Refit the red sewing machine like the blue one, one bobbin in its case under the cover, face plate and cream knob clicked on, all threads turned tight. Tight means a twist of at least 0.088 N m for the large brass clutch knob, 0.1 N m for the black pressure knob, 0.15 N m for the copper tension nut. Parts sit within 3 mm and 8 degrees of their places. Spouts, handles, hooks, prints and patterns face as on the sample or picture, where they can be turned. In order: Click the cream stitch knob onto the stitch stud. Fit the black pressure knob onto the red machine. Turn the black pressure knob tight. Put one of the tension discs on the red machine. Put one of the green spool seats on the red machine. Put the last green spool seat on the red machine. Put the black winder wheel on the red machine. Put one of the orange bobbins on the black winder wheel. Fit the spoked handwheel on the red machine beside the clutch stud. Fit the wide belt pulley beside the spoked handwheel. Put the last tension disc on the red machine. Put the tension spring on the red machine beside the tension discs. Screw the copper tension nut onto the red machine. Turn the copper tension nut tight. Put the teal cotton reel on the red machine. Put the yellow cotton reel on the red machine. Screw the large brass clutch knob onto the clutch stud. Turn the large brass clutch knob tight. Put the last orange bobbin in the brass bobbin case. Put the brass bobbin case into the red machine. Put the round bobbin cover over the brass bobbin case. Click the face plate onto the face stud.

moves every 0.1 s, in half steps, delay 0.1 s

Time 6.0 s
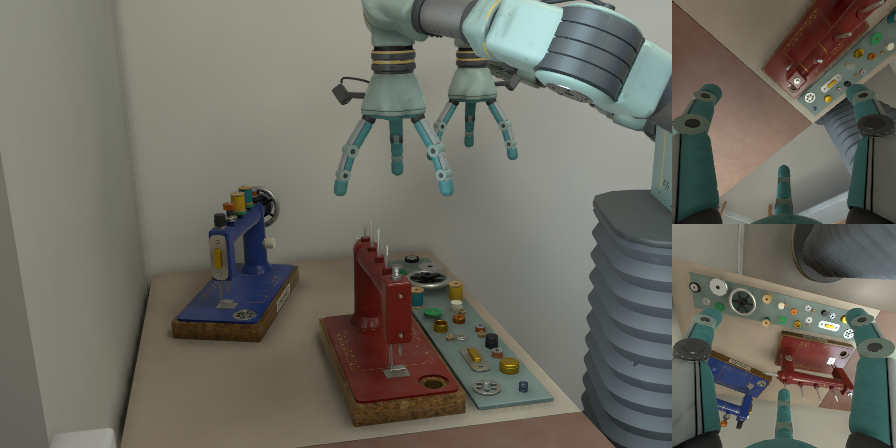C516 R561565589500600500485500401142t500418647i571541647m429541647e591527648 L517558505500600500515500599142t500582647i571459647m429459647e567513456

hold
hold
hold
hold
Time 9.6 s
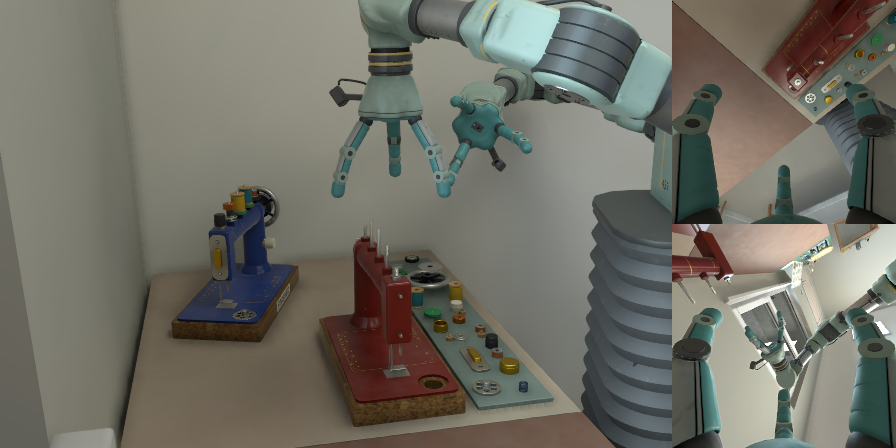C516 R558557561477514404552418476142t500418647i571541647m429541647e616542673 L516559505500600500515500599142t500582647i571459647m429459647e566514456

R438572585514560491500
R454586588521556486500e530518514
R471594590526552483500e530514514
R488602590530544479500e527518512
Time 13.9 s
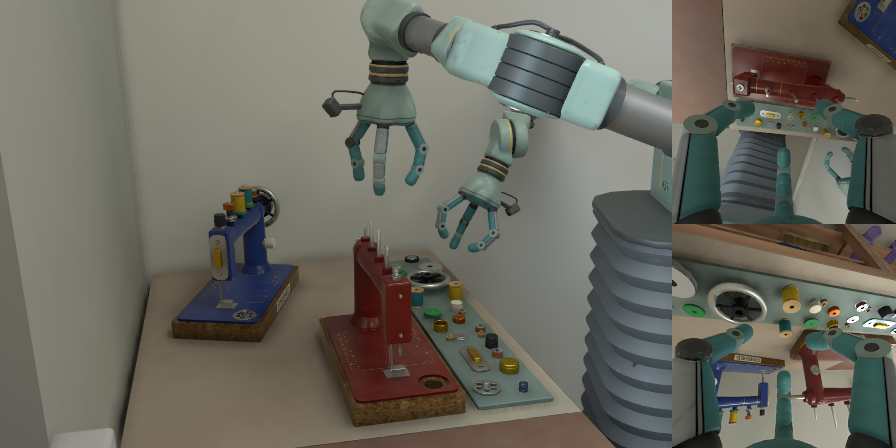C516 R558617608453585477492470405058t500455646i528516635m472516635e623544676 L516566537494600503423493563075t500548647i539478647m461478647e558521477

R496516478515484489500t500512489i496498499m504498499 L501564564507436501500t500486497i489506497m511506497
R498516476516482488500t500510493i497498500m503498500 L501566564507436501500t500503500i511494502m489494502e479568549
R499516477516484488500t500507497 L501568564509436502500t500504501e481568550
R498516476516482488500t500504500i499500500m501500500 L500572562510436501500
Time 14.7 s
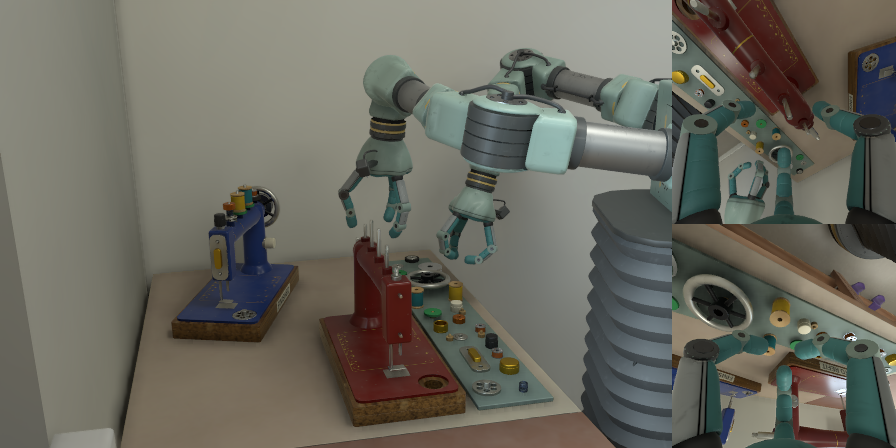C516 R557624601471594485510488401031t500471634i518510631m482510631e605538665 L515591560489599506401490492073t500545647i539478646m461478646e552542493

R498516476512482487500t500505499e459514468 L495570506
R499516475512482487500e459516465 L497550500
R498516476512482487500 L499524499
R499516477512482487500 L501508499
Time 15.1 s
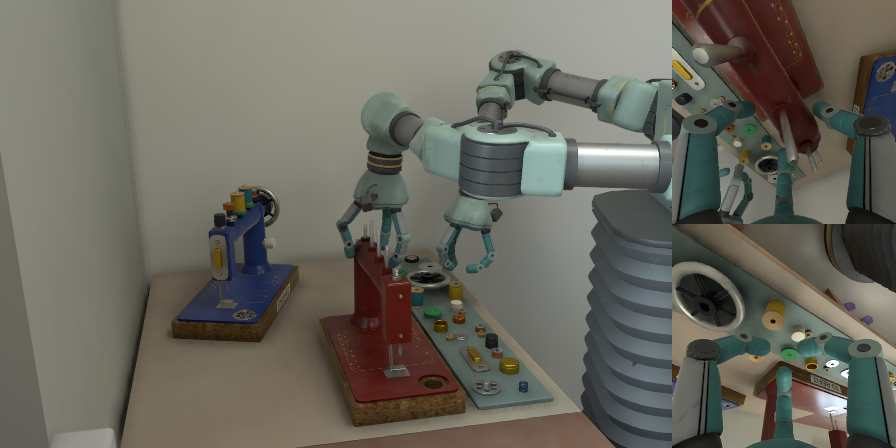C516 R556628597480597490520494402033t500475633i521512633m479512633e597539659 L514605563489599506402490484073t500545647i539478646m461478646e552551496

R496516478511482485500
R498516476511482485500
R499516477509482487500
R499516477508482488500
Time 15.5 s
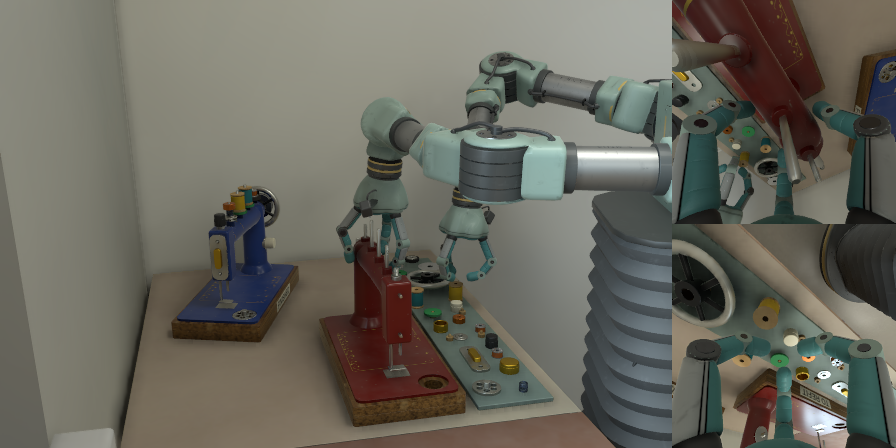C516 R556631593489599495531498405034t500475633i521512633m479512633e590539651 L514607563489599506402490484073t500545647i539478646m461478646e552552496

R498514482508484488500
R499514483507486490500
R499516486505490491500
R501520490503494494500
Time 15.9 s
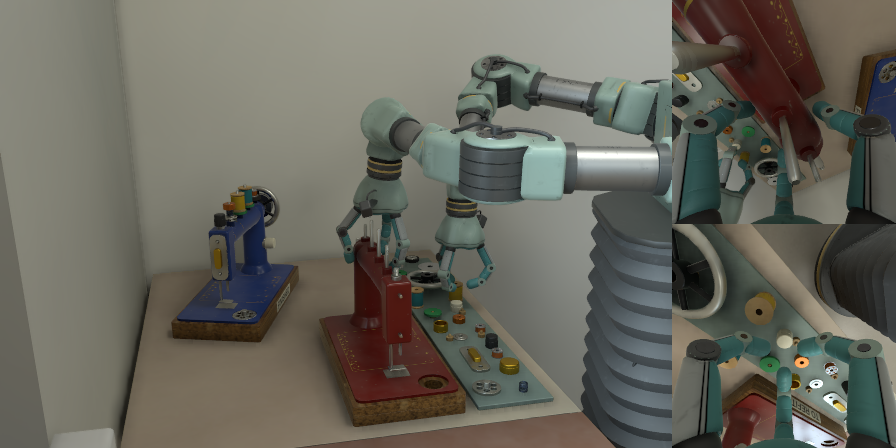C516 R556634590497600499540500408034t500475633i521512633m479512633e585540645 L514607563489599506402490484073t500545647i539478646m461478646e552552496

R501520496
R501518499
R501512499
R501508499
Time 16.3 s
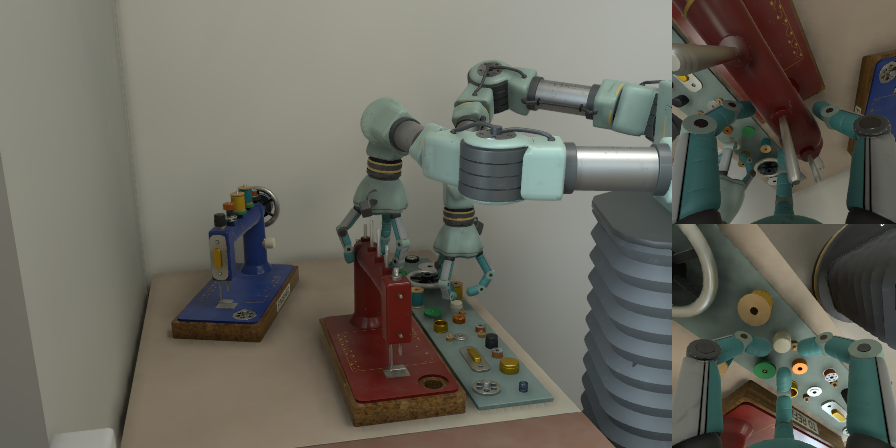C516 R556638589500600500543500410034t500475633i521512633m479512633e583543643 L514607563489599506402490484073t500545647i539478646m461478646e552552496

hold
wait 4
L503496497
L504496496
hold
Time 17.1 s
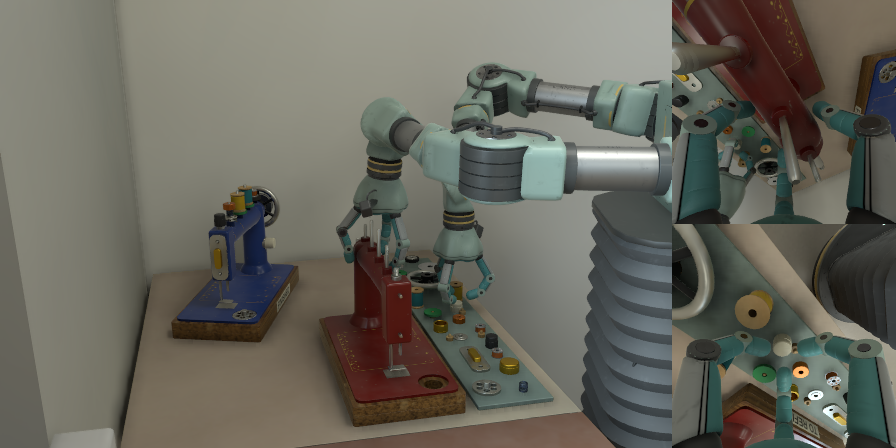C516 R555640589500600500542500409034t500475633i521512633m479512633e583544643 L514607563489599506402490484073t500545647i539478646m461478646e552552496

hold
L504496498
hold
hold
R501508499
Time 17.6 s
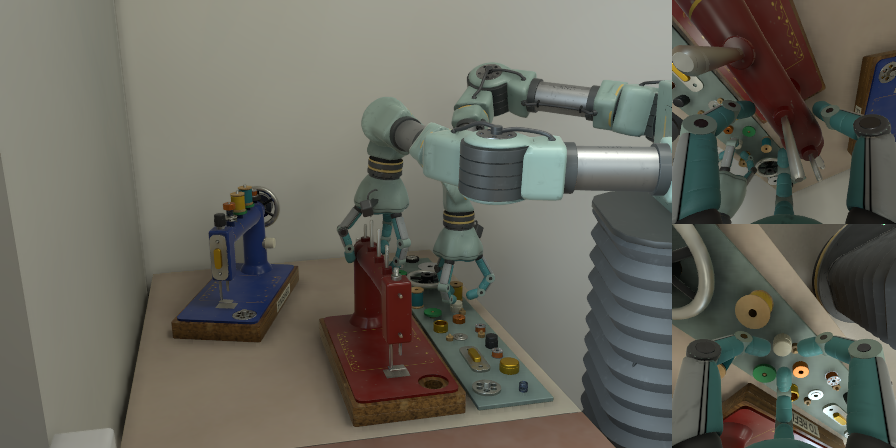C516 R555640589500600500542500409034t500475633i521512633m479512633e583544643 L514606563489599506402490484073t500545647i539478646m461478646e552552496

R501518499
R503524500
R503518500t500505500i496498500m504498500
R503512500500498500500i496497500m504497500
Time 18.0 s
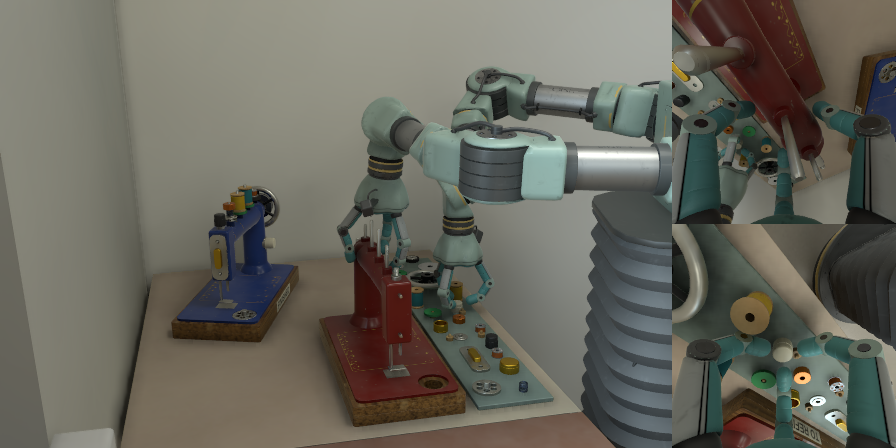C516 R555643589500600500542500409033t500475633i521512633m479512633e582546642 L514606563489599506402490484073t500545647i539478646m461478646e552552496

Rt500505500i496497500m504497500
R501500499t500504500i495497500m505497500
Rt500503500i495498500m505498500
Rt500503500i495498500m505498500
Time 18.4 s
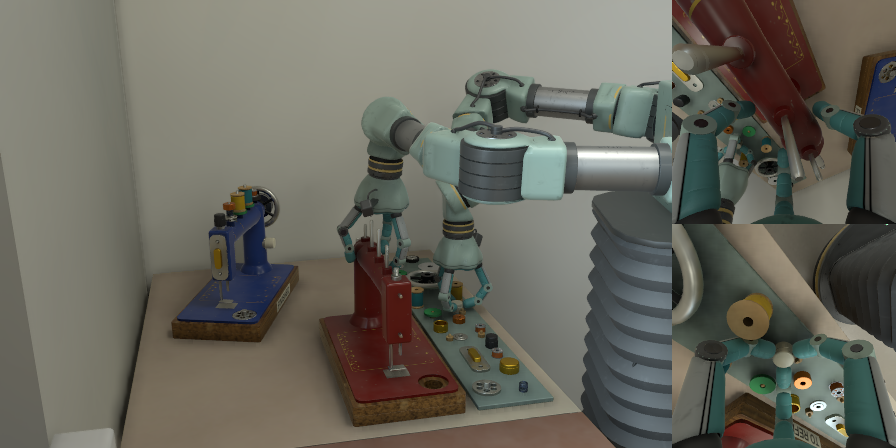C516 R555644590500600500543500410021t500481633i516509633m484509633e582547643 L514606563489599506402490484073t500545647i539478646m461478646e552552496

R501496499t500502498i496498497m504497497
R501484499t500509494i487493490m513492490
R501470499500500503500t500515489i480489482m520488482
R494448500499494513500t500512492i484491487m517491486
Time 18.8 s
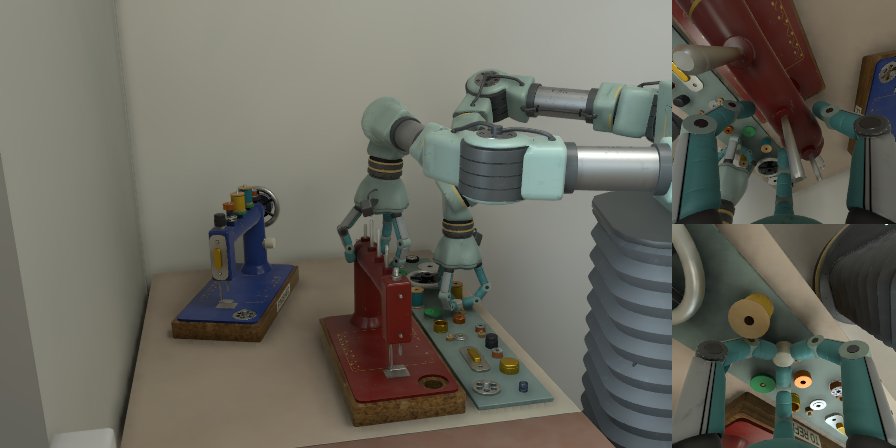C516 R555643590500600500543500410018t500483632i514508632m485508632e582547643 L514606563489599506402490484073t500545647i539478646m461478646e552552496

R486436506498484526500m516491487
R474444514499472543500m516491488
R465462517498464555500
R461478516500460565500
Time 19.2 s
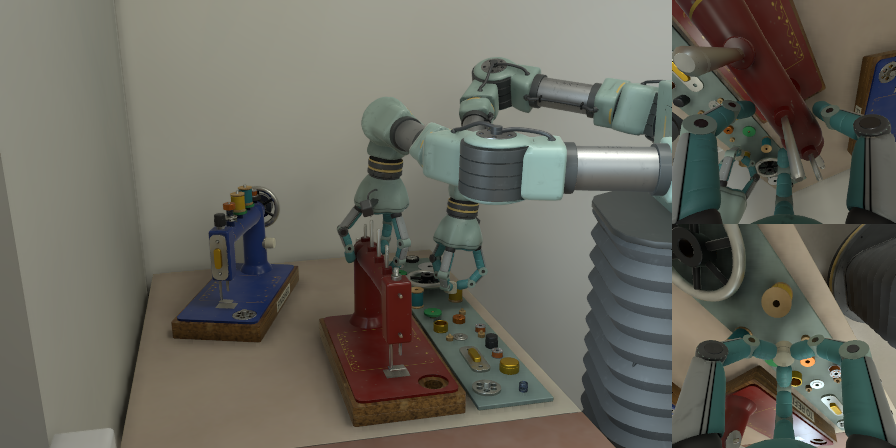C516 R551634591483598498552508415018t500483632i515508632m486508632e586541647 L514606563489599506402490484073t500545647i539478646m461478646e552552496

R458484513503460568500 L501498499
R461484504509462570500t500513491i481490485m518489486
R460484493512464573500t500515489i480489482m520488483
R461484478516466574500t500516488i478487480m521487481
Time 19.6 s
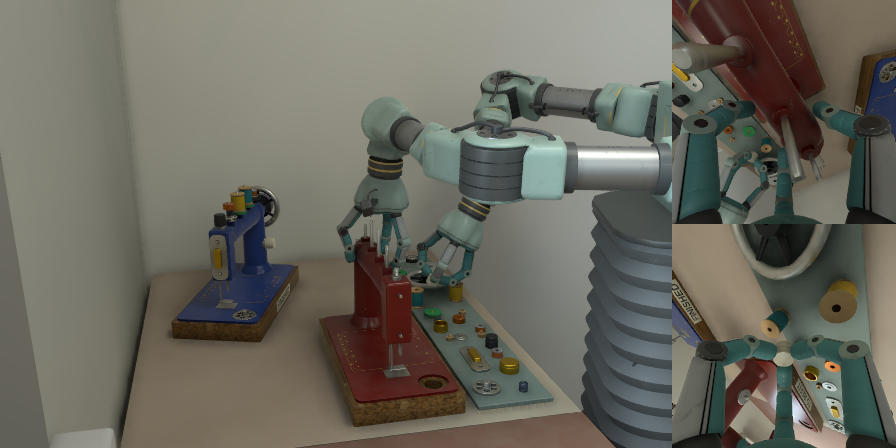C516 R543631593446584492563534430018t500483632i515508632m486509632e594549657 L514606563489599506402490484073t500545647i539478646m461478646e552552496

R463484466519468574500
R464484451522472574500
R468484438524476574500
R469486425526480575500e468598440
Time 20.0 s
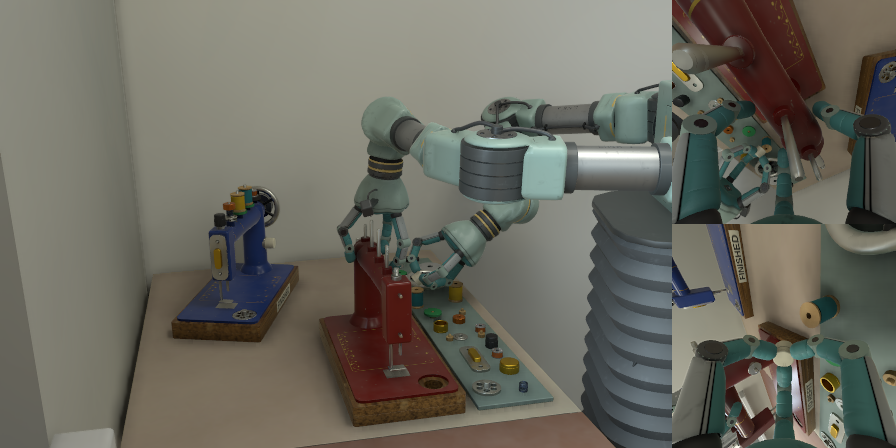C516 R535628587417554487552567448018t500483632i515508632m486509632e595564658 L514606563489599506402490484073t500545647i539478646m461478646e552552496

R471486419527484574500e463594425
R472488418527488571500e465590417
R473488423527492565500e470578418
R469490442520496549500e474552430
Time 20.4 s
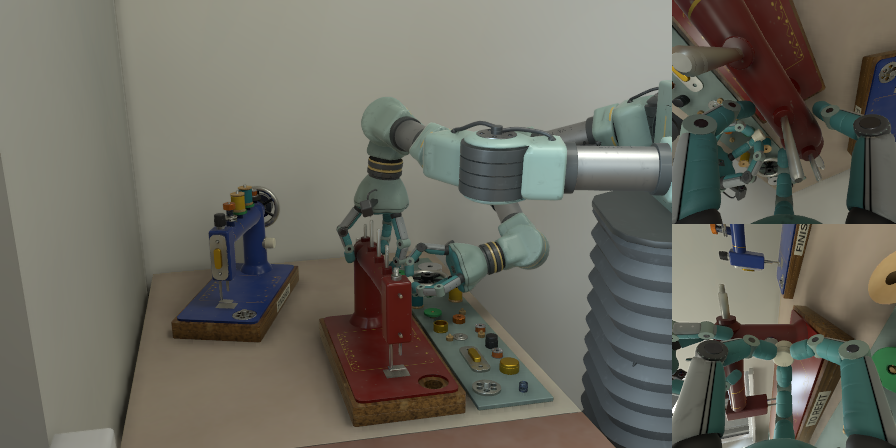C516 R529625574403517485521591465018t500483632i515508632m486509632e589581646 L514606563489599506402490484073t500545647i539478646m461478646e552552496

R464492462513498531500e477522449
R472494483t500515489i479489482m519487483
Rt500511492i483491487m515489488
hold
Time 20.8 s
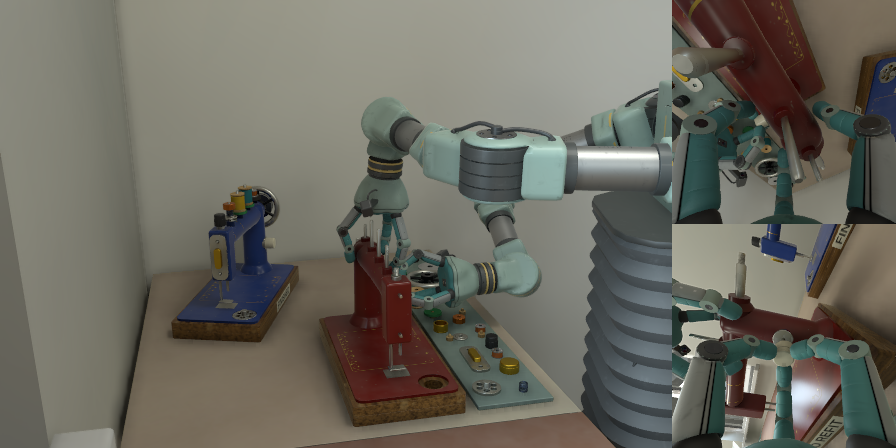C516 R523624567401500484504596472018t500483632i515508632m485508632e586588637 L514606563489599506402490484073t500545647i539478646m461478646e552552496

hold
hold
hold
R499498499
R496496499
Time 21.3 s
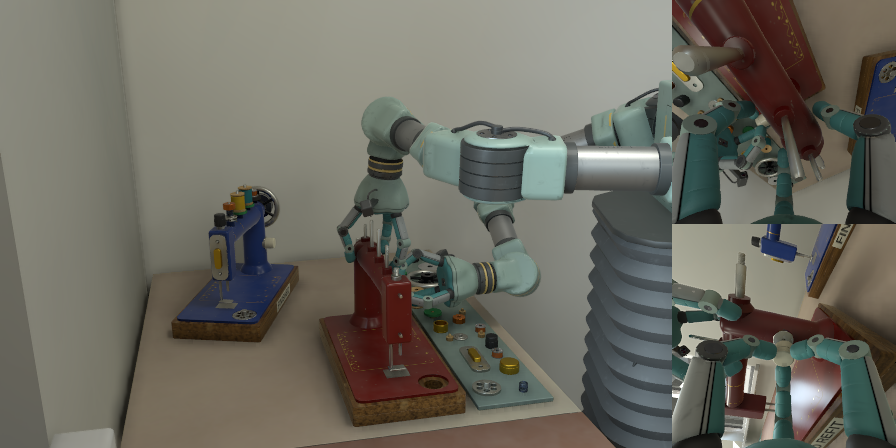C516 R523624567401500484505596472018t500483632i514508632m485507632e585587637 L514606563489599506402490484073t500545647i539478646m461478646e552552496

R493496499
R493496499
R491498498
R491498498
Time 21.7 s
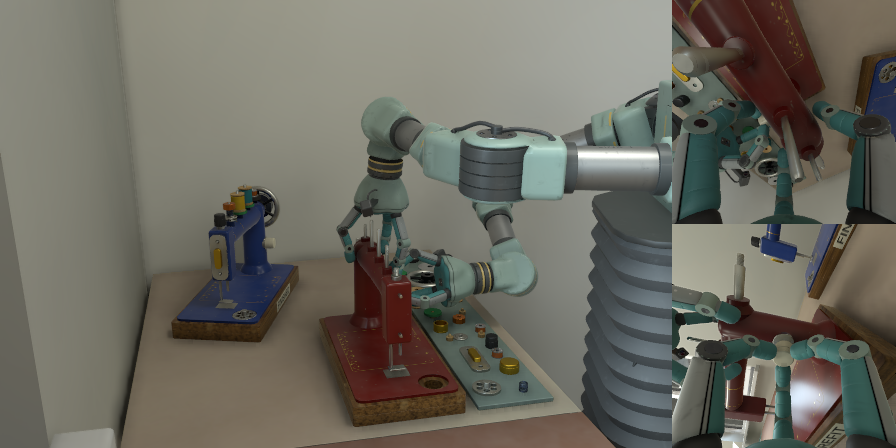C516 R522623567401500484505596472018t500483632i514508632m485507632e585587636 L514606563489599506402490484073t500545647i539478646m461478646e552552496

R491496498
R490496499
R491498498m516492488
R491498498
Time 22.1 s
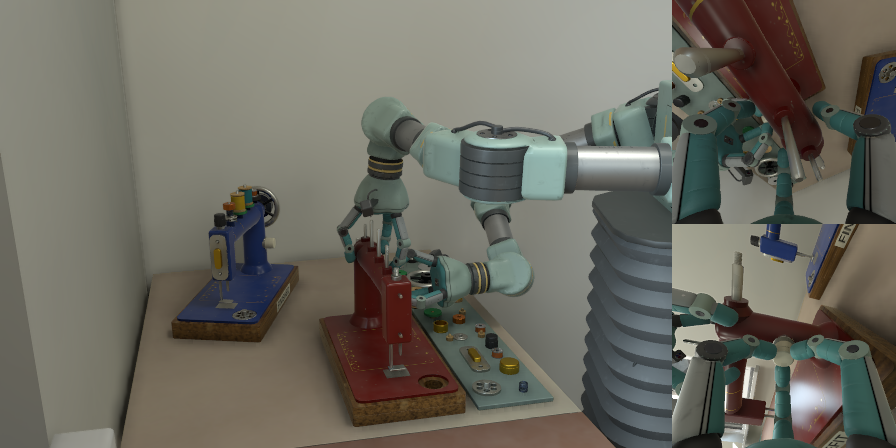C516 R520623567401500484505596472018t500483632i514508632m485507632e584586636 L514606563489599506402490484073t500545647i539478646m461478646e552552496

hold
hold
Rt500513491i482489484m518490486
R499498499t500512492i483489486m518491487
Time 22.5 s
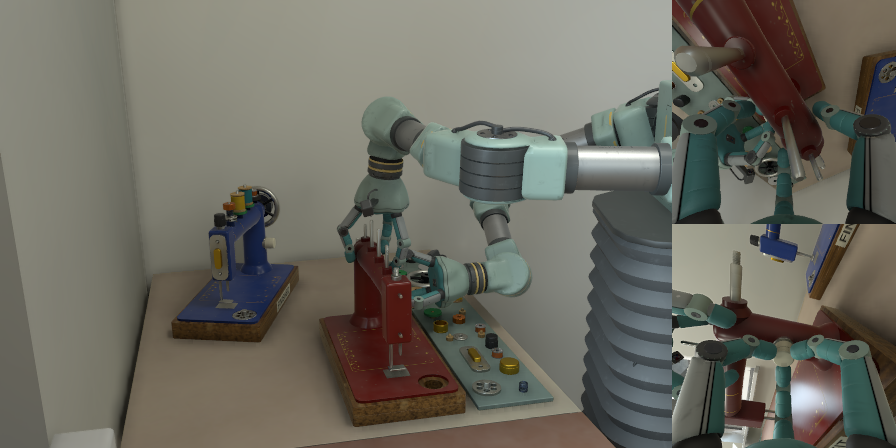C516 R519623567401500484505596472018t500483632i514508632m485508632e584586635 L514606563489599506402490484073t500545647i539478646m461478646e552552496

Rt500513491i482489484m518490486
Rt500515490i480488482m520489484
Rt500518487i476486477m523487479 L506498500
Rm523486479 L516498501
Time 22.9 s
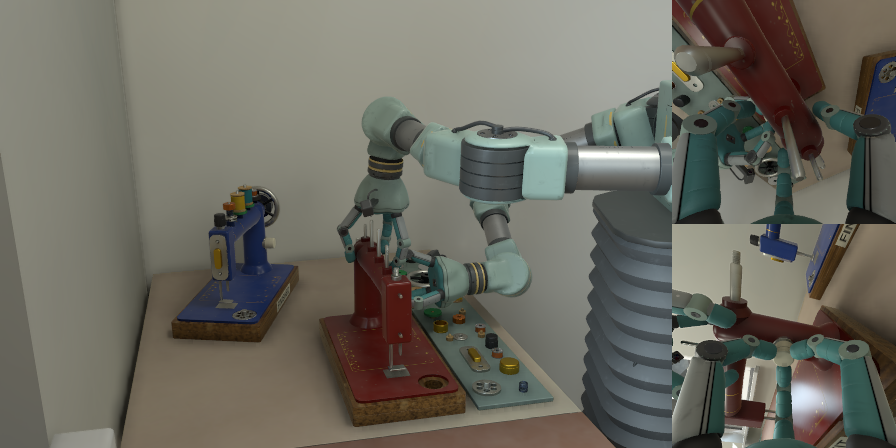C516 R519623567401500484505596472018t500483632i515508632m486508632e584586635 L514606563489599506402490484073t500545647i539478646m461478646e552552496

R497498500 L523498502
R494498497 L526498502
R491498498 L523498502
R489498498 L523498502
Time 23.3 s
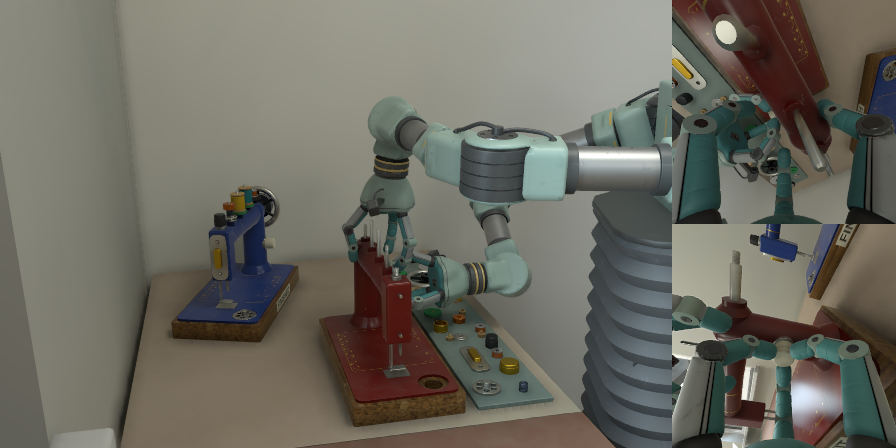C516 R519623567401500484505596472018t500483632i515508632m485508632e584586635 L516606563489599506402490484076t500549647i539478646m461478646e552552495

R486498498 L520498502t500492499
R483498498 L520498502t500488499
R481498497 L517498502t500485499
L517498502t500482499
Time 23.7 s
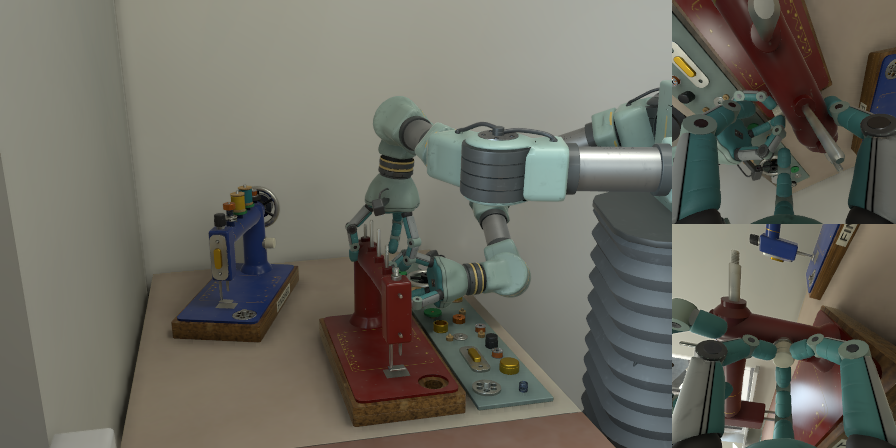C516 R518624567401500484505596472018t500482631i515507632m485508631e584586635 L518606563488599506402489484081t500557647i539478646m461478646e552553494

Lt500479498
R486498498 Lt500476498
Lt500474497
Lt500472497
Lt500470496
Lt500468495
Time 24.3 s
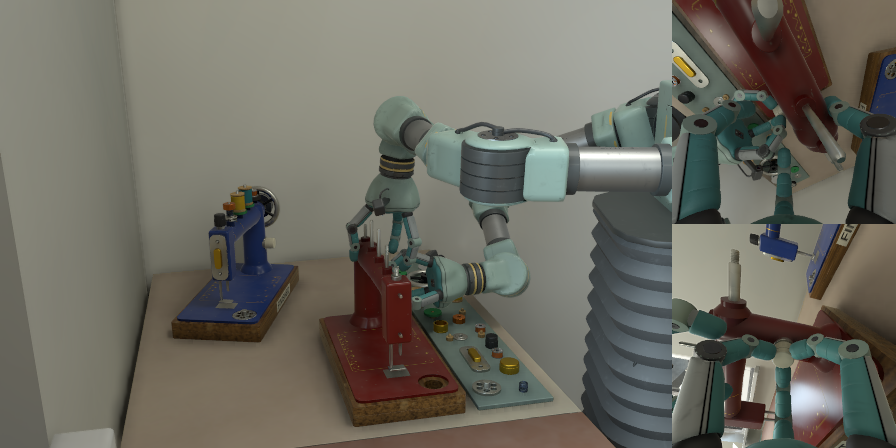C516 R518623567401500484505596472018t500482631i515507632m485507631e584586635 L518606563488599506402489484081t500556647i539478646m461478646e552553494

L513498501t500467494
R493498499 L503498500t500466493
R500498500 L494498497t500465493
R504498501 L486498498t500467492
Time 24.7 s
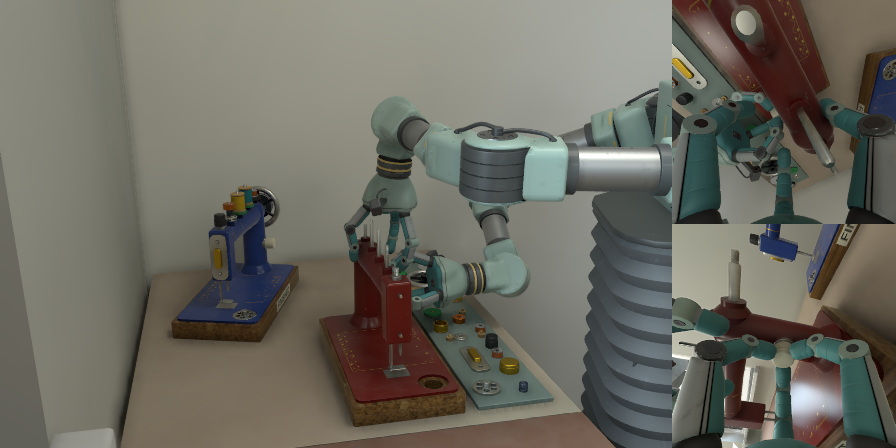C516 R518623567401500484505596472018t500482631i515507632m485507631e584586635 L517606563488599506402489484078t500551647i539478646m461478646e552552494

R509498502 L487496496t500471492
R510498501i476488478m524487479 L496496499t500477493
Lt500483494
Lt500488496
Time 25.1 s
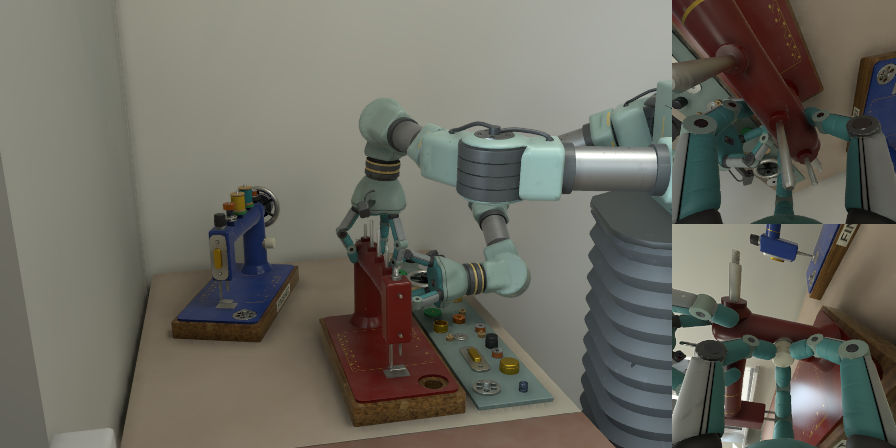C516 R518623567401500484505596472018t500482632i515507632m485508632e584586635 L512607562489599506402490484065t500532644i539478646m461478646e552552496

Lt500491497
Lt500493498
R507498501t500512492i483491487m517491487 Lt500495498
R506498500t500503498i495497497m505497497e494494495 Lt500497499
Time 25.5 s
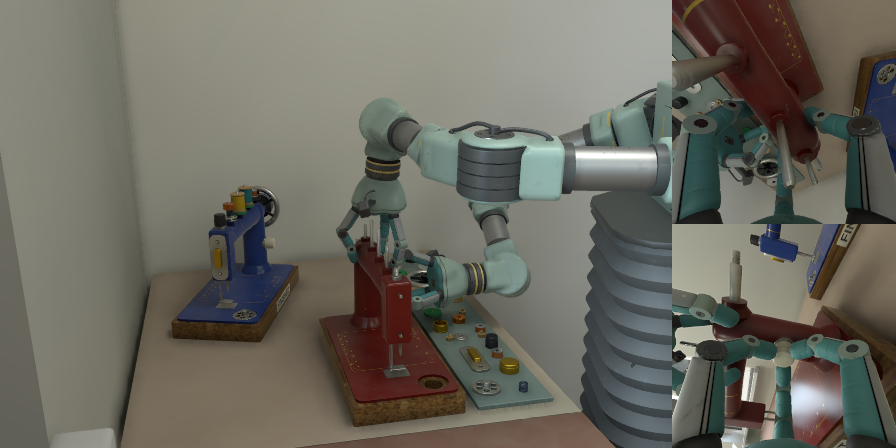C516 R518623567401500484504596472018t500483632i515507632m485508632e584586636 L513607562489599506402490484066t500533645i539478646m461478646e552552496

R503498500t500499500i501500500m499500500 L511490500t500498499
Rt500497500i502501500m498501500 L511472500t500499499
R507496501499500499500t500499500i500500499m500501500 L513446495t500500499
R527494503494496497500t500499500i501501500m499501500 L516410485t500499500
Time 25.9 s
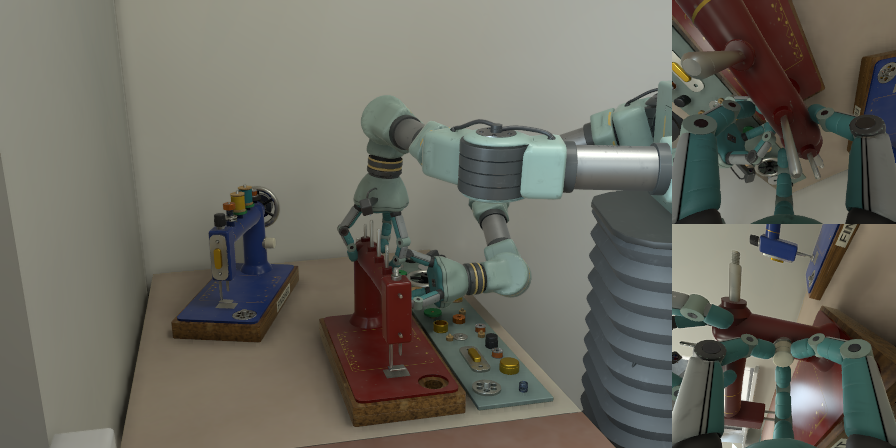C516 R519624567401500484505596472022t500480632i516508633m484508632e584586635 L514605562489599506402490484069t500538645i539478646m461478646e552552496

R546490507488490492500t500495500i505503500m495503500 L520394464t500501500
R553484511475476483500t500495500i505504500m494504500 L524400424499500499500t500506501
R546476512463464472500m496503500 L529426388498500496500t500501495i494503493m506503493
R535470516455456464500e538418589 L529456359497500494500t500494491i488506486m512506486e509482372
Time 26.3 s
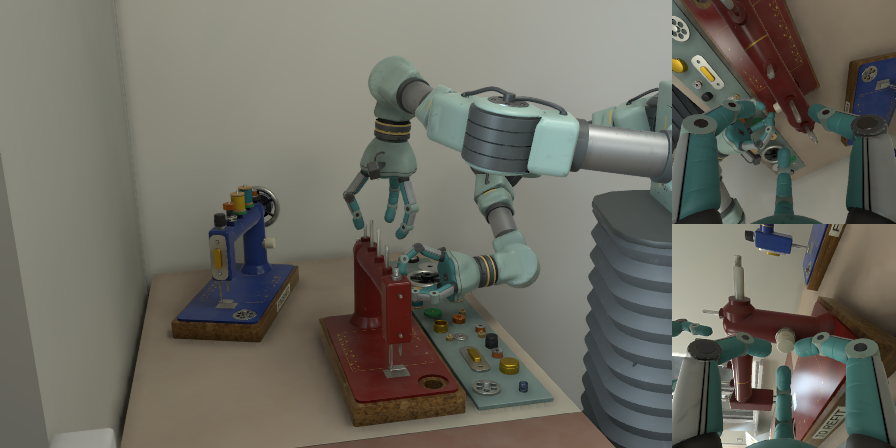C516 R526622568403505476514592464031t500476632i520511632m479512633e586584640 L517588555489599506402490484070t500541646i539478646m461478646e552541490

R533468520452454458500e561428599 L533480349498500493500t500490488i489506488m511506488
R538468530451454455500e578438601 L540492347497500494500t500490491i490506492m510506492
R546466542455454451500e589438598 L550494353497500494500i497502498m503502498
R553468557464458448500e597436592 L560492367497500494500t500496499i497502499m503502499
